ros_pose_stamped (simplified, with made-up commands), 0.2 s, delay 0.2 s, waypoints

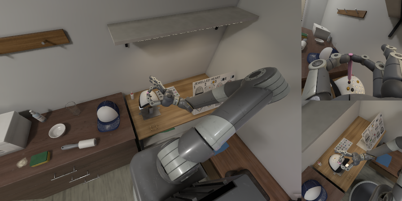R 498 -52 1107, 62 78 11, 68 -60 42, 3, tips 0 -17 158, 30 94 176, 0 9 161, -30 95 177. Camera 9 128 1709, 56 -23 -80, -38 -93 0
pose: {position: {x: 0.4978, y: -0.0519, z: 1.1072}, orientation: {x: -0.521, y: -0.414, z: -0.727, w: 0.170}}
gripper: {position: 0.0032}
thumb: {thumb_x: 0.0000, thumb_y: -0.0171, thumb_z: 0.1583}
index: {index_x: 0.0303, index_y: 0.0944, index_z: 0.1762}
middle: {middle_x: 0.0000, middle_y: 0.0094, middle_z: 0.1606}
ring: {ring_x: -0.0303, ring_y: 0.0949, ring_z: 0.1765}

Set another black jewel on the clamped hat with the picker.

pose: {position: {x: 0.5033, y: -0.0542, z: 1.0952}, orientation: {x: -0.522, y: -0.412, z: -0.728, w: 0.169}}
gripper: {position: 0.0000}
thumb: {thumb_x: 0.0000, thumb_y: -0.0099, thumb_z: 0.1550}
index: {index_x: 0.0303, index_y: 0.0953, index_z: 0.1763}
middle: {middle_x: 0.0000, middle_y: -0.0047, middle_z: 0.1516}
ring: {ring_x: -0.0303, ring_y: 0.0959, ring_z: 0.1756}
